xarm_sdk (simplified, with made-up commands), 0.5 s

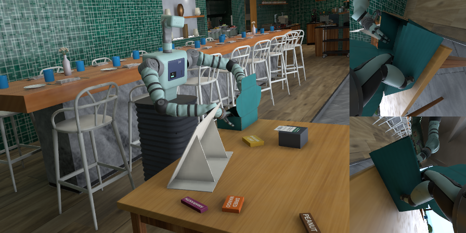R 556 -98 36, 40 36 -85, -14 93 33, 5, tips 12 29 103, 17 47 102, 3 47 103. L 548 138 30, 42 11 -90, -6 99 9, 3, tips 12 -34 103, 19 -49 103, 4 -50 104. Base. Camera 1487 -1826 642, -60 76 -26, 80 60 -10
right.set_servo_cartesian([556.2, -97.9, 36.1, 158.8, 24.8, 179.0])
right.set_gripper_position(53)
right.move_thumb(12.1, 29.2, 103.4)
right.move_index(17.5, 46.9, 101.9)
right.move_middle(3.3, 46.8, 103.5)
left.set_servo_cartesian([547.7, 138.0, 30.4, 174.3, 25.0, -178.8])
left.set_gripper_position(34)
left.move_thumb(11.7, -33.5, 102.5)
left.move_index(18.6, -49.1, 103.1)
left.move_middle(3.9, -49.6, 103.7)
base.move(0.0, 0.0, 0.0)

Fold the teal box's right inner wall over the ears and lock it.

right.set_servo_cartesian([555.3, -98.1, 31.4, 172.5, 24.8, 179.6])
right.set_gripper_position(0)
right.move_thumb(17.1, 63.3, 85.3)
right.move_index(17.1, 33.4, 95.9)
right.move_middle(4.1, 40.0, 98.2)
left.set_servo_cartesian([549.5, 139.7, 24.4, 173.9, 24.9, -178.8])
left.set_gripper_position(5)
left.move_thumb(20.7, -63.6, 85.5)
left.move_index(16.5, -29.8, 93.1)
left.move_middle(4.5, -39.1, 98.7)
base.move(0.2, -0.1, 0.0)
